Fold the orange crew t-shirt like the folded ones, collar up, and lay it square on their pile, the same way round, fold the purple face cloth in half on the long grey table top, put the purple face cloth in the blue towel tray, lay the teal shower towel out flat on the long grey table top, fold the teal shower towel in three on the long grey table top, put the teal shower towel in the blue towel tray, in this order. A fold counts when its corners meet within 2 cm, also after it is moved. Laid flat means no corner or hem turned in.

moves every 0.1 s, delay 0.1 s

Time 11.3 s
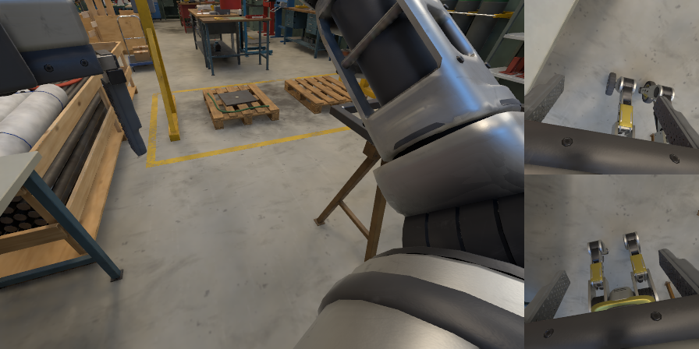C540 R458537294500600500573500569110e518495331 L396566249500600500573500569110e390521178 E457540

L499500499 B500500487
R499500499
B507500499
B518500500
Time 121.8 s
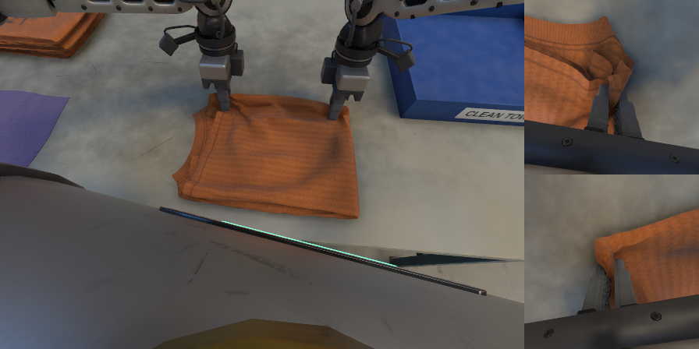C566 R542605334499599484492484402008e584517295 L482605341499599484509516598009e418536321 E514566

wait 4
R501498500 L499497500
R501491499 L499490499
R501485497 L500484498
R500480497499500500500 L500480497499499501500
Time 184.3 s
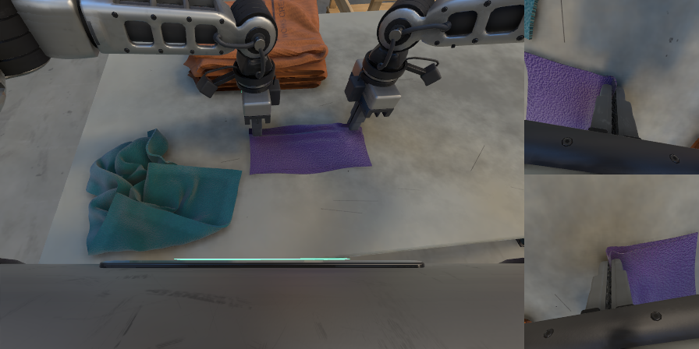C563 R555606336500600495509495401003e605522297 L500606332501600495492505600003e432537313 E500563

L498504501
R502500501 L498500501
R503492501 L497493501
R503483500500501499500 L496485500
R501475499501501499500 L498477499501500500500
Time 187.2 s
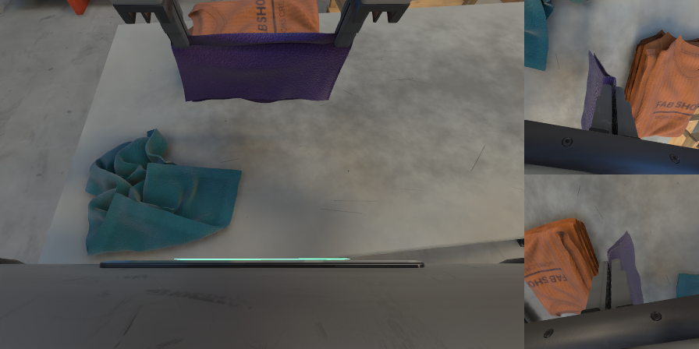C563 R531553332500596529500529404003e598494291 L474553331500596529500471596003e405511298 E500563

hold
hold
hold
hold
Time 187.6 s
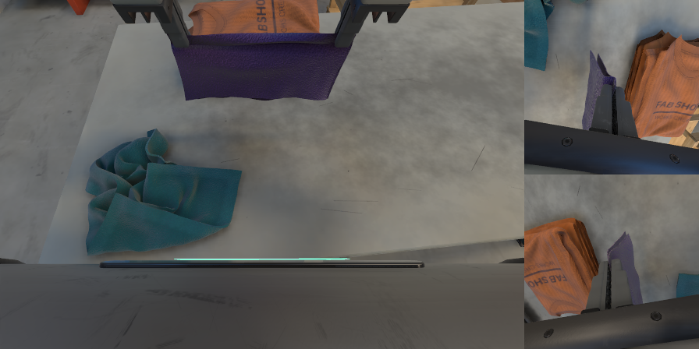C563 R531553332500596529500529404003e598494291 L474553331500596529500471596003e405511298 E500563

hold
hold
hold
hold
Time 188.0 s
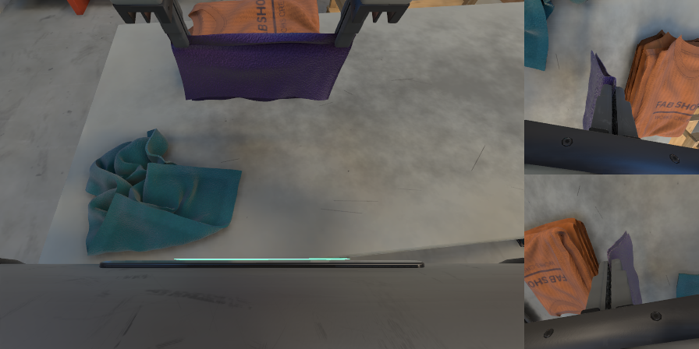C563 R531553332500596529500529404003e598494291 L474553331500596529500471596003e405511298 E500563

hold
hold
hold
hold
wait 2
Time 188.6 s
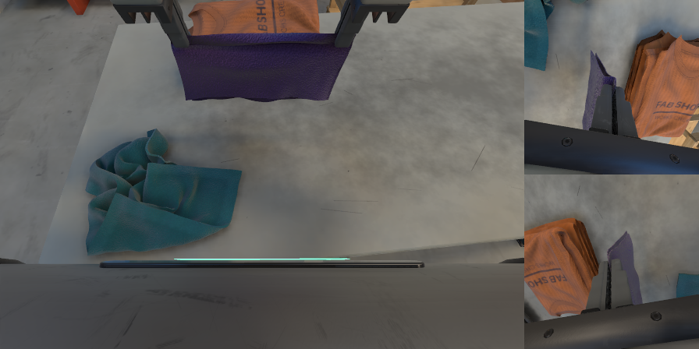C563 R531553332500596529500529404003e598494291 L474553331500596529500471596003e405511298 E500563

B497500493
B491500480
B484500465
L501499499 B478501453
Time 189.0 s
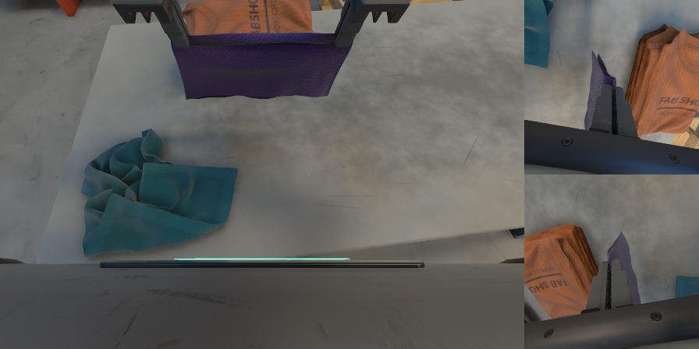C563 R531553332500596529500529404003e598494291 L474553331500596529500471596003e405511298 E500563

B473502442
R501500499 L500500500 B469502435
B468502431
B468502430
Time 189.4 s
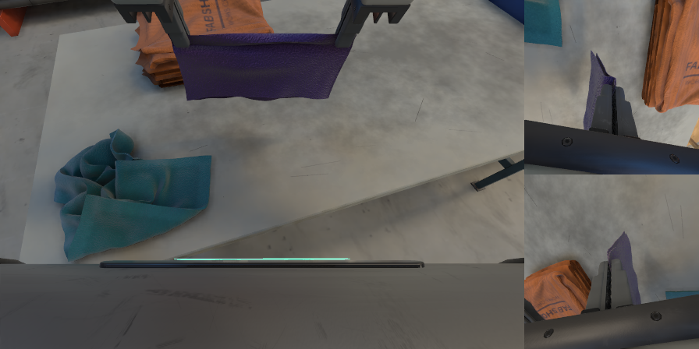C563 R531554332500596529500529404003e599494291 L474553332500596529500471596003e405511298 E500563

L500500500 B469502433
B472502440
B477501449
B483501461
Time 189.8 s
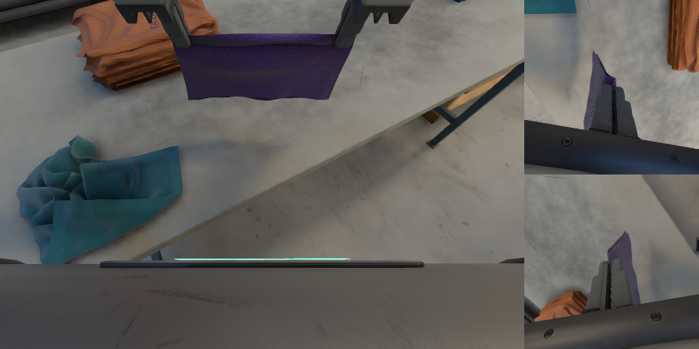C563 R531553332500596530500530404003e599494291 L474553332500596530500470596003e405511299 E500563

L499501501 B489500474
R499500501 B495500489
R499500501 L498500500 B499500494
B501500489
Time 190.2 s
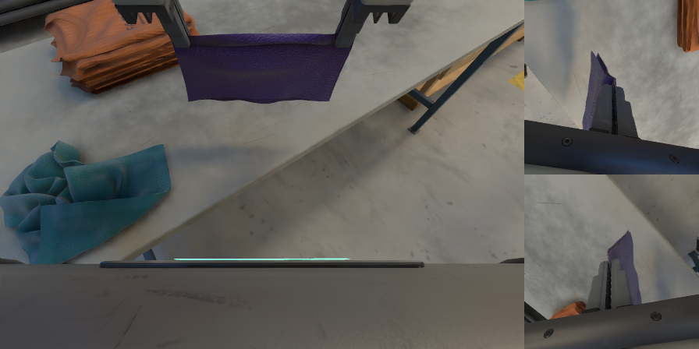C563 R531553332500596529500529404003e598494291 L474553331500596530500470596003e405511298 E500563

B501500478
L501500500 B500500468
B499500459
R501500500 B499500451
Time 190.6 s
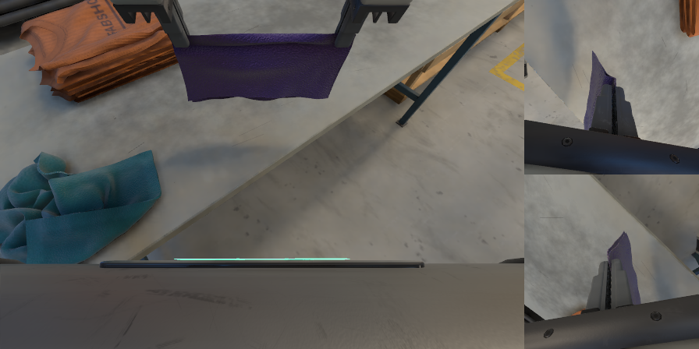C563 R531553332500596529500529404003e598494291 L474553331500596530500470596003e405511298 E500563

L501500500 B500500443
B500500437
R501500500 B500500432
B500500427
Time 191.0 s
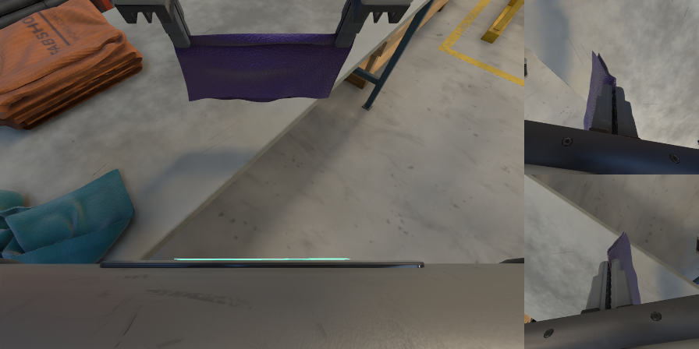C563 R531553332500596529500529404003e599494291 L474553332500596529500471596003e405511298 E500563

B500500424
R501500500 B500500422
L500500500 B500500422
B500500422
